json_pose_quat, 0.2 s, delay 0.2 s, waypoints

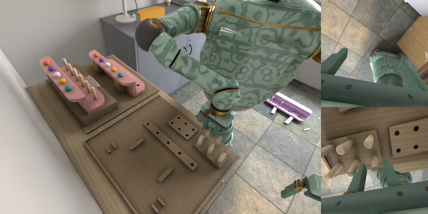R 352 -42 87, 0 0 -100, -36 -93 0, 35. L 498 278 111, 0 0 -100, 0 -100 0, 110. Base. Camera 797 -83 638, -63 -25 -74, -42 91 5
{"right": {"position": [0.352, -0.042, 0.087], "rotation": [0.002, -0.983, 0.183, 0.000], "gripper": 0.035}, "left": {"position": [0.498, 0.278, 0.111], "rotation": [0.000, 1.000, 0.000, -0.001], "gripper": 0.110}, "base": [0.000, 0.000, 0.000]}

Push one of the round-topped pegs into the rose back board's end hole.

{"right": {"position": [0.351, -0.042, 0.086], "rotation": [0.000, -0.983, 0.184, -0.001], "gripper": 0.000}, "left": {"position": [0.497, 0.278, 0.112]}, "base": [0.000, 0.000, -0.001]}
